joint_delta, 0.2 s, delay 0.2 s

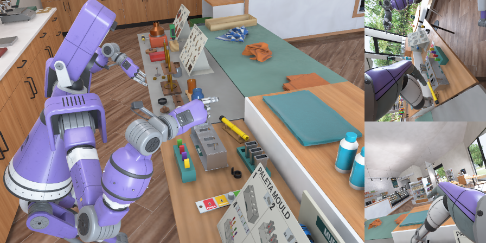R joints 20 58 62 121 -83 65 -137, 411 -383 481, 55 72 -43, 83 -38 42, 72, tips 15 -12 123, 15 105 124, 6 44 74, -10 40 67. L joints 8 70 41 129 105 -67 -75, 415 292 293, 64 0 -77, 0 100 0, 20, tips 15 -23 124, 15 -71 125, 7 -43 74, -10 -40 66. Torso joints 411. Base. Camera 104 -1106 926, 28 80 -53, 92 -38 -8

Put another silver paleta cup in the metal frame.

R507484469489522474518490t500507502i500487502m500500500r500500500 L500500500500500500500499t500500500i500500500m500500500r500500500 B500500500
